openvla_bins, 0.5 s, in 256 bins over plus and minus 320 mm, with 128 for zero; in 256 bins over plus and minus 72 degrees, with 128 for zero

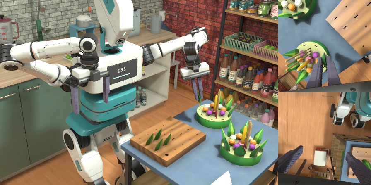R -188 49 1297, -3 89 46, 75 -29 60, 128. L 293 20 1608, 22 85 48, -96 26 -2, 12. Base. Camera 1752, 3 -89 -46

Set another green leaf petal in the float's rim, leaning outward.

128 128 128 128 128 128 255 144 118 155 125 212 171 0 128 128 128
